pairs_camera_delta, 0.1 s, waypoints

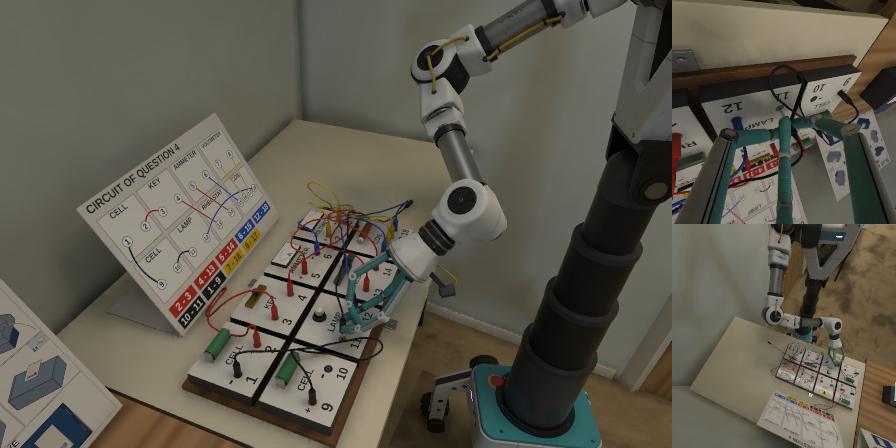R 13 169 823, -70 67 25, -49 -20 -85, 16, tips 0 2 196, 18 9 199, 19 -10 178. Base. Camera 711, 0 -80 -60

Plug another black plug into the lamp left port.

position x=+0 y=+3 z=+2 rotation rx=-0.7 ry=-0.3 rz=+0.4 grip=-15 thumb thumb_x=+0 thumb_y=+3 thumb_z=-2 index index_x=-17 index_y=-6 index_z=-6 middle middle_x=-1 middle_y=-1 middle_z=+0 | base forward=+0 left=+0 turn_left=+0.0
